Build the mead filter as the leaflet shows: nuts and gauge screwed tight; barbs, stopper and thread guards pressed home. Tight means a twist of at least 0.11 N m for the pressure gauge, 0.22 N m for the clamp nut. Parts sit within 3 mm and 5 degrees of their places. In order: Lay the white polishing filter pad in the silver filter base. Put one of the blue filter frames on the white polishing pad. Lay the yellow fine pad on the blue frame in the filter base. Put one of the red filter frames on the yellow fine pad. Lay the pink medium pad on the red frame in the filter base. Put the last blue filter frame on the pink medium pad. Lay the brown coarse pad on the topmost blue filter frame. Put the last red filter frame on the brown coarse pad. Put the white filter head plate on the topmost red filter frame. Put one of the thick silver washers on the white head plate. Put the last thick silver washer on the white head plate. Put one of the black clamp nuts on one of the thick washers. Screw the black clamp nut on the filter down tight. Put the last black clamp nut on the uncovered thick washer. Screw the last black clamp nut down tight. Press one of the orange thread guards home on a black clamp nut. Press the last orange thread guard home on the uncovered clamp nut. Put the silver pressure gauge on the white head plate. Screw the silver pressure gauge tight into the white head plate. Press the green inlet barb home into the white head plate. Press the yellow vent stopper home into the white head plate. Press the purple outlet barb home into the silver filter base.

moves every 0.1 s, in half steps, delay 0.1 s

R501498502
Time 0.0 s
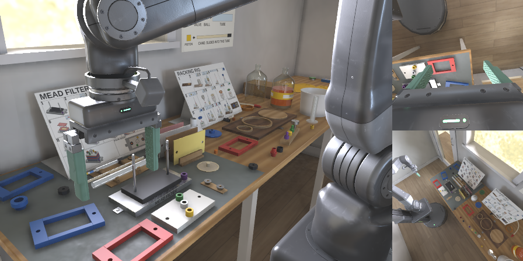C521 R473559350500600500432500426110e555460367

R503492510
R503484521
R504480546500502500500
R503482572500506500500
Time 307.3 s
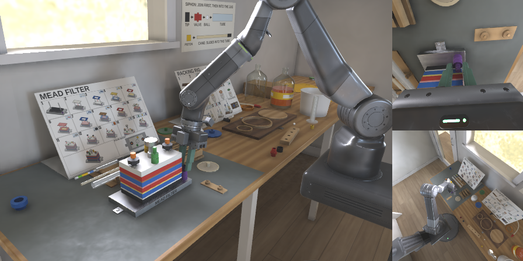C521 R493617467486597483578500438021e553483462

hold
R503486501
R503470501
R503444501
R503422501
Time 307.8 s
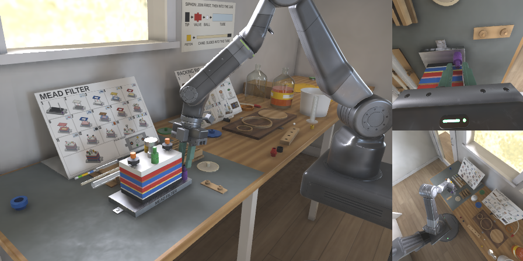C521 R493611468486597483578500438021e556480462

R503398501
R509386499501500497539
R522382499505496493500
R534386499509494488500
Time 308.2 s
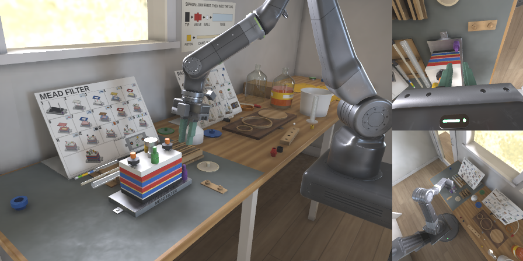C521 R495588467488598484579499438025e571470462

R547390498514496485500
R556394500517500485500
R556406500519504489500
R553424499517504493500
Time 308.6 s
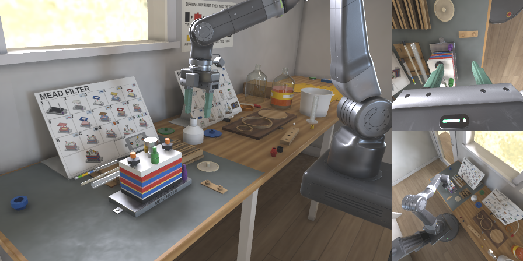C521 R507564467498600497579499438060e587462460

R541450499
R528472500503502498500
R513490499
hold
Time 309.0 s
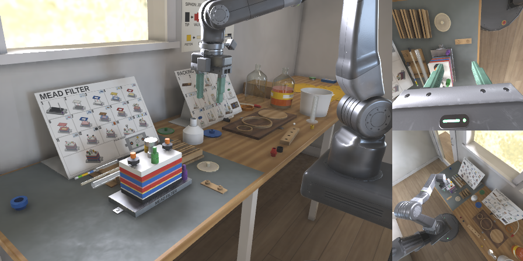C521 R511558467500600500578500437060e595460459

hold
hold
hold
hold
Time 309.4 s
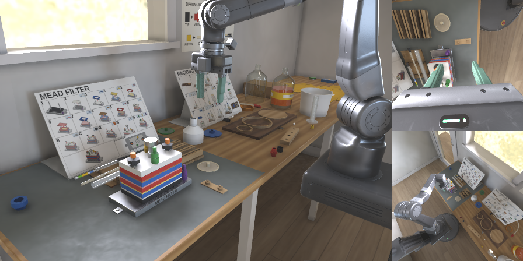C521 R511559467500600500578500437060e595460459

hold
hold
hold
hold
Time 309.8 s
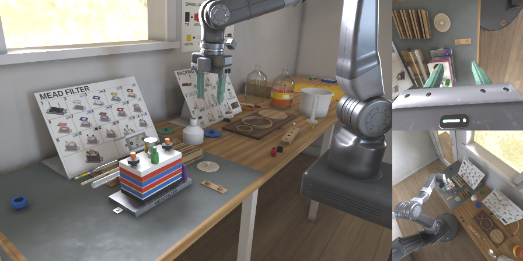C521 R511559467500600500578500437060e595460459

done
